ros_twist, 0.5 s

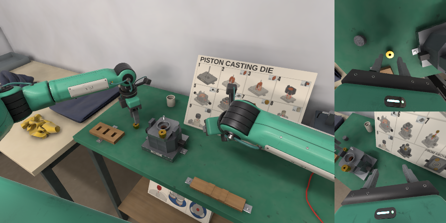R 605 -149 152, 62 30 -73, 43 -90 0, 70. L 682 211 60, 0 0 -100, -67 -74 0, 42. Base. Camera 89 -202 622, 73 32 -61, 34 -94 -9

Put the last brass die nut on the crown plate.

right_twist: {linear: {x: 0.000, y: 0.000, z: 0.000}, angular: {x: 0.00, y: 0.00, z: 0.00}}
right_gripper: {position: 0.070}
left_twist: {linear: {x: -0.002, y: 0.005, z: -0.063}, angular: {x: 0.00, y: 0.00, z: 0.00}}
left_gripper: {position: 0.042}
cmd_vel: {linear: {x: 0.000, y: 0.000}, angular: {z: 0.000}}
